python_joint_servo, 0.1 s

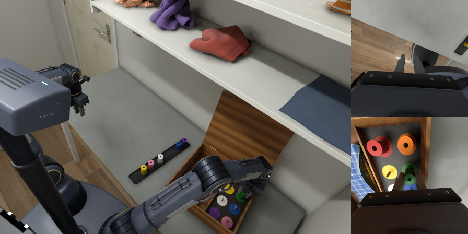R joints 23 38 -17 68 -6 62 -26, 489 -522 878, 1 0 -100, -13 -99 0, 29. L joints -10 -1 -15 104 -21 76 0, 361 317 1042, 0 0 -100, 0 -100 0, 23. Torso joints 473. Base. Camera -142 -393 1835, 65 28 -70, 48 -87 10
right.servo_j([0.400, 0.670, -0.303, 1.191, -0.107, 1.090, -0.448])
right.gripper.move(0.029)
left.servo_j([-0.177, -0.011, -0.260, 1.810, -0.362, 1.326, 0.001])
left.gripper.move(0.023)
torso.move(0.473)
base.move(0.000, 0.000, 0.000)

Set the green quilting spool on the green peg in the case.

right.servo_j([0.403, 0.680, -0.302, 1.195, -0.105, 1.077, -0.447])
right.gripper.move(0.024)
